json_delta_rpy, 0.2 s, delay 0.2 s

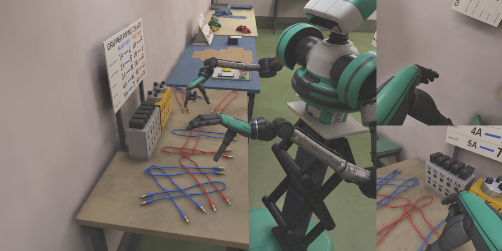R 433 -331 180, -1 50 -86, 100 3 0, 72, tips 15 -12 123, 15 105 124, 6 44 74, -10 40 66, -21 39 60. L 566 220 346, 80 4 -60, -53 54 -66, 96, tips 15 12 123, 21 -106 124, 4 -106 125, -13 -107 122, -28 -104 102. Base. Camera 770 859 818, -20 -83 -53, -97 24 0

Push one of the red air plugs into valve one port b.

{"left": {"position": {"x": -29.1, "y": 26.2, "z": -42.8}, "rotation": {"roll": -9.1, "pitch": 13.4, "yaw": 2.3}}}
